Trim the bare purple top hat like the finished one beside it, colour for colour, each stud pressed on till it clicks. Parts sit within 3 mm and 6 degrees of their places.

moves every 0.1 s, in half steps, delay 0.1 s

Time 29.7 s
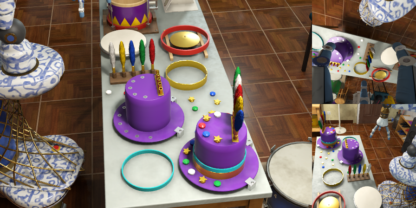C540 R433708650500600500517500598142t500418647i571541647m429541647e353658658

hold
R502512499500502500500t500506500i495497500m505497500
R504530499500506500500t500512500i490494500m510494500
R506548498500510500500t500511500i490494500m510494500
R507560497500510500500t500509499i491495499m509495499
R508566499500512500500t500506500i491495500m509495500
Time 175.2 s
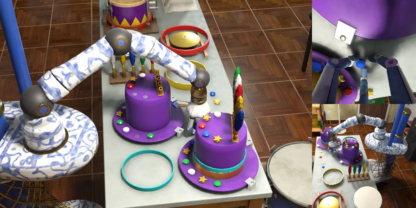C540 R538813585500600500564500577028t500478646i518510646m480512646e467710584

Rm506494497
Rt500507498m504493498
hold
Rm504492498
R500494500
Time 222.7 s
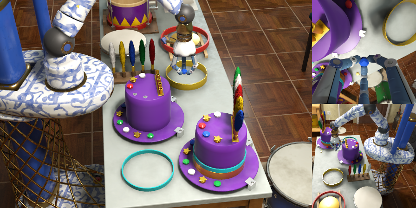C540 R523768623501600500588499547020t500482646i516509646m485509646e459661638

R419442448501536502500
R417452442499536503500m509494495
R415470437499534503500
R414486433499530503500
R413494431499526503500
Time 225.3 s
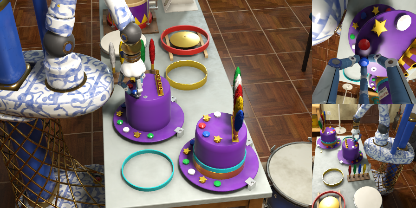C540 R477769590500600500600500494025t500480646i518510646m483510646e436641617

hold
Rt500498500i501501500m498501500
Ri501501500
R500496500t500502501i498500501m502499501
R500484500t500504501i496498501
R500474500t500506500i494497500m506497500
R500476500t500506500
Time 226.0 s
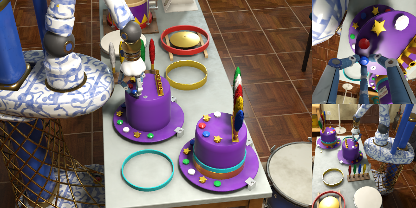C540 R477767590500600500600500494026t500479647i518511647m482510647e434641616

R503486501t500506500i495497500m505497500
R503494501t500505500i496497500m504498500
Rt500503498i496497498m504498498
Rt500502500i498499500m502499500
Rt500503499i496498498m503498498
Rt500506498i493496497m507496497
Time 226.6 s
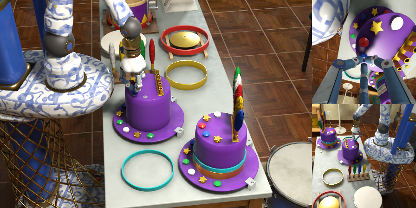C540 R477764590500600500600500494008t500488646i510506646m489506646e430639614

Rt500503501i497499501m502499501
Rt500503501i498499502m501499502
Ri498499501m501499502
Rt500505500i496498500m504498500
Rt500502499i497498499m502499499
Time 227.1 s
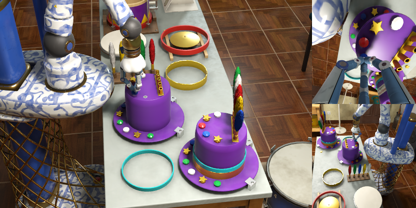C540 R477764590500600500600500494001t500492647i507504647m492505647e430639614

R500510500t500505498i494496497m505497497
R500520500t500505497i493496496m506496496
R500526500m506497497
R499532498t500508496i491494495m508495495
R499534498t500508497m508495496
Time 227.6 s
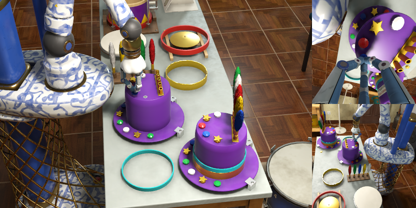C540 R477765590500600500600500494000t500492647i507504647m493504646e433640616

R504502499500500500500
Ri490494496
hold
hold
hold
